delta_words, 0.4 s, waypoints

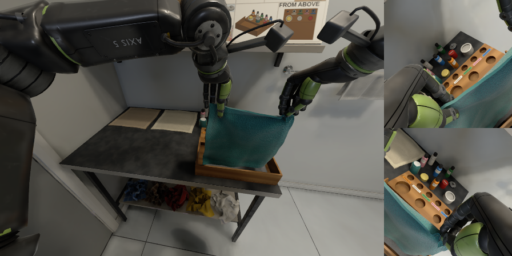R 253 164 300, -6 100 0, -7 0 100, 0, tips 14 47 121, 20 58 126, 4 56 125, -12 50 122, -27 52 109. L 82 174 326, 6 100 -2, -37 1 -93, 0, tips 16 -38 125, 22 -49 125, 6 -47 125, -12 -47 121, -28 -49 110. Base. Head 8 35. Camera 445, 0 58 81, 100 0 0

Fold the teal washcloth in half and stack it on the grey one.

R right 4 down 43 away 14 tipaway 0t504520490i500482493m501493496r500500500l500501500 L right 4 down 51 away 17 tipaway 0t503465483i496519491m499509495l500500500 B500500500 E500501
